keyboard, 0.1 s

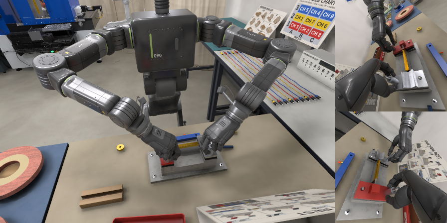R -20 524 401, 4 100 -2, 98 -4 -18, 20, tips 14 30 124, 23 64 125, 6 66 125, -10 43 56, -22 41 51. L 141 521 429, -4 100 -1, 86 4 50, 20, tips 15 -29 124, 24 -63 125, 6 -65 126, -10 -42 57, -22 -41 51. Base. Camera 638, -2 63 78, 100 3 0

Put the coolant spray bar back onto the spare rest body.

R> z10 ring 0 -1 4 little -1 -1 4 L> z12
